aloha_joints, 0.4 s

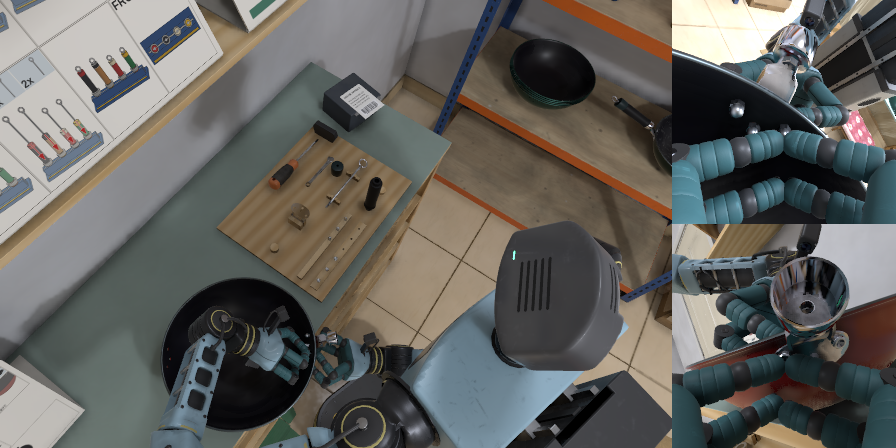R joints -29 -6 -42 88 139 -40 -54, 262 192 62, 53 79 32, 84 -44 -32, 0, tips 19 -7 109, 19 8 109, -19 4 110, -19 -8 117. L joints 64 74 -92 113 -52 79 -155, 259 199 67, -57 -58 -58, -79 21 57, 0, tips 19 7 108, 19 -8 109, -19 -6 109, -19 6 109. Torso joints 726. Base. Camera 105 348 1090, 32 -34 -88, -60 -80 9
[1.113, 1.294, -1.609, 1.969, -0.915, 1.384, -2.700, 0.00, 0.019, 0.007, 0.108, 0.019, -0.008, 0.109, -0.019, -0.006, 0.109, -0.019, 0.006, 0.109, -0.507, -0.108, -0.733, 1.528, 2.428, -0.692, -0.951, 0.00, 0.019, -0.007, 0.109, 0.019, 0.008, 0.109, -0.019, 0.004, 0.110, -0.019, -0.008, 0.117, 0.726, 0.000, 0.000, 0.000]

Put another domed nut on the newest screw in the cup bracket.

[1.112, 1.291, -1.610, 1.967, -0.914, 1.384, -2.700, 0.11, 0.019, 0.015, 0.108, 0.019, -0.015, 0.109, -0.019, -0.014, 0.109, -0.019, 0.013, 0.108, -0.506, -0.108, -0.734, 1.529, 2.427, -0.688, -0.949, 0.00, 0.019, -0.004, 0.107, 0.019, 0.004, 0.107, -0.019, 0.002, 0.109, -0.019, -0.005, 0.116, 0.726, 0.000, 0.000, 0.000]
